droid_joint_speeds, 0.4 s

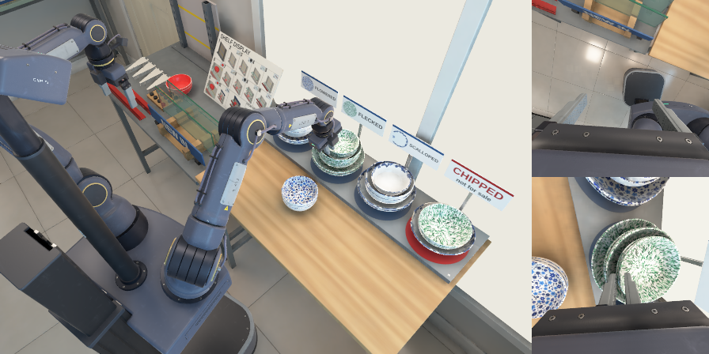R joints -19 58 -43 63 16 48 -88, 678 -257 141, 30 -8 -95, 92 -24 31, 13. L joints -5 -8 -3 96 -20 92 2, 330 308 383, 0 0 -100, 0 -100 0, 110. Torso joints 531. Base. Camera -150 -604 1084, 50 38 -78, 56 -83 -5

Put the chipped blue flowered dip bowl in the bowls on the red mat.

[-0.37, -0.31, -0.14, 0.72, -0.02, -0.29, -0.01, 0.89, 0.00, 0.00, 0.00, 0.00, 0.00, 0.00, 0.00, 0.00, 0.001, 0.000, 0.000, 0.000]
